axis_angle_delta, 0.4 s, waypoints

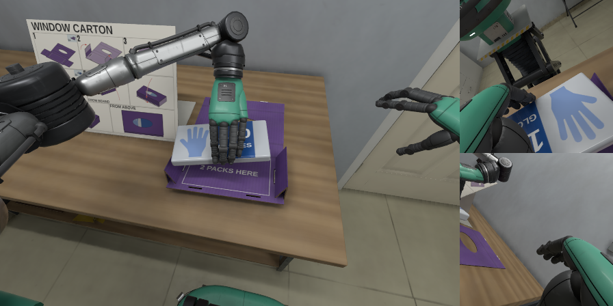R 518 -251 145, 46 49 -74, 50 55 67, 96, tips 15 -12 123, 21 106 124, 4 106 125, -12 106 122, -28 103 103. L 445 117 110, -5 5 -100, 98 19 -4, 96, tips 15 13 122, 21 -106 124, 4 -106 126, -12 -109 119, -28 -102 104. Base. Head 12 45. Camera 130 17 475, 60 15 -78, 21 -98 -2

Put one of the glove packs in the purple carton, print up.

right position: 0.0 0.0 0.0; thumb: 0.0 0.0 0.0; index: 0.0 0.0 0.1; middle: 0.0 0.0 0.0; ring: 0.0 0.0 0.0; little: 0.0 0.1 0.0
left position: 4.4 -2.0 0.1; rotation: 0.01 -0.06 -1.00 8.5; gripper: 8.9; thumb: 0.1 -1.7 0.3; index: -0.1 0.8 0.2; middle: 0.0 0.6 0.1; ring: 0.0 -0.1 0.0
base: 0.0 0.0 0.0
